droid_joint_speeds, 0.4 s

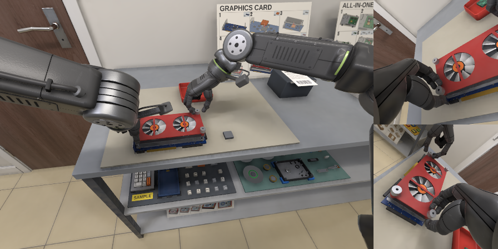R joints 109 43 -103 94 126 -60 -41, 512 -100 66, 0 -3 -100, 9 100 -3, 19, tips 13 24 104, 20 55 105, 5 55 105, -8 34 55, -18 33 49. L joints 140 25 -125 129 86 -69 116, 430 82 66, -2 -1 -100, -95 -31 3, 19, tips 12 -23 105, 20 -54 105, 6 -55 105, -8 -33 55, -18 -33 50. Torso joints 533. Base. Camera 134 -12 386, 70 -10 -71, -14 -99 0

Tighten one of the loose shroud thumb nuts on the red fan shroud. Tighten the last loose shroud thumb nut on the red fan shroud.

[-0.05, -0.18, 0.01, -0.30, 0.20, -0.39, -0.62, 0.87, 0.001, 0.005, 0.000, 0.000, -0.009, 0.000, 0.000, 0.004, 0.001, 0.000, 0.000, 0.000, 0.001, 0.000, 0.002, 0.16, -0.34, -0.19, -0.19, 0.45, 0.03, 0.36, 1.00, 0.000, -0.007, 0.000, 0.000, 0.013, 0.000, 0.000, 0.012, 0.000, 0.000, 0.000, 0.000, 0.000, 0.000, 0.000, 0.003, 0.000, 0.000, 0.000]
